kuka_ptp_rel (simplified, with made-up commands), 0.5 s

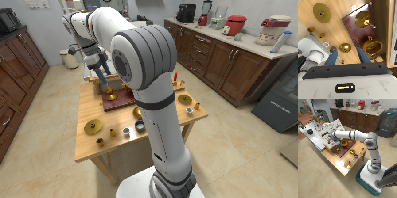R joints -19 15 80 -10 93 -48, 529 117 244, -8 -21 -97, 92 -40 1, 64. Torso joints 273. Base. Head -23 43. Camera 0 118 550, 67 -29 -68, -39 -92 0

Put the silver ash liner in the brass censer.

PTP_REL {A1 4.01, A2 -14.68, A3 27.23, A4 5.29, A5 -15.46, A6 14.01}
GRIP(68.4)
